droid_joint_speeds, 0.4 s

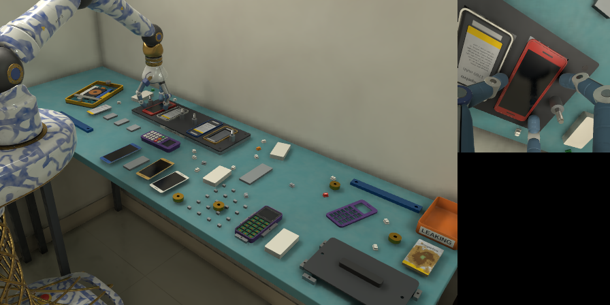R joints -19 62 -16 70 19 50 -89, 633 102 836, 1 0 -100, 3 100 0, 75, tips 0 -46 147, 39 23 146, -39 23 147. Torso joints 581. Base. Camera -365 -1036 1516, 67 53 -51, 63 -77 2

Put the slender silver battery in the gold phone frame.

[-0.01, -0.07, -0.01, 0.02, -0.02, 0.05, 0.01, 0.54, 0.000, 0.014, 0.002, -0.011, -0.008, 0.000, 0.010, -0.006, 0.000, 0.000, 0.000, 0.000, 0.000]
